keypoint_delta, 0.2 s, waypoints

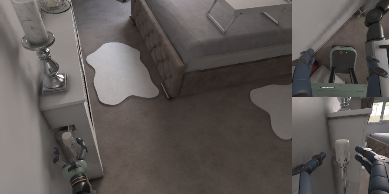R -287 839 430, -45 0 90, 90 0 45, 73, tips 0 -46 145, 12 45 147, -12 45 147. L -135 686 27, -1 100 0, 47 0 88, 126, tips 0 75 145, 12 -74 147, -12 -74 147. Camera 1612, 4 76 65, 100 -5 0

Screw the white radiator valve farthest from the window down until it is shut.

R481501527510500513524500503t500500500i500500500m500500500
